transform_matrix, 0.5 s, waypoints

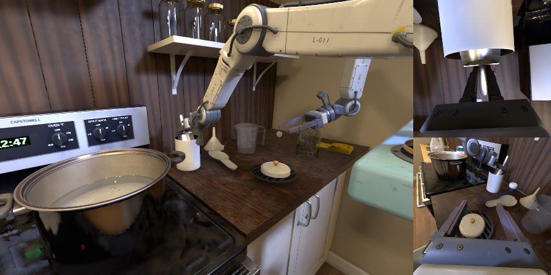R 691 -173 187, 53 78 -32, 83 -56 0, 70. L 1029 92 161, 91 -11 -41, 13 99 0, 16. Camera 307 516 355, 76 -59 -27, -61 -79 -1
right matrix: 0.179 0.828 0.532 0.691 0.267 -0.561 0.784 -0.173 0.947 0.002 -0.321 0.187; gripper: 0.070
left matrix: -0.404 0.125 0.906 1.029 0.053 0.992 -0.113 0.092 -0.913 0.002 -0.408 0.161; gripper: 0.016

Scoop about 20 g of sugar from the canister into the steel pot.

left matrix: -0.571 0.126 0.811 1.059 0.075 0.992 -0.101 0.088 -0.818 0.003 -0.576 0.217; gripper: 0.000
